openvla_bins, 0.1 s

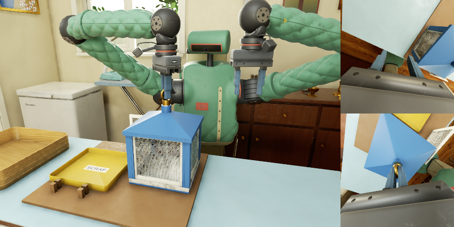R -12 -59 730, 1 95 31, -44 -27 86, 7. L 236 -70 702, 1 95 30, -100 0 4, 56. Camera 455, -1 -95 -30

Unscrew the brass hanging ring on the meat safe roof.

128 129 128 128 124 127 101 128 128 128 128 128 128 130
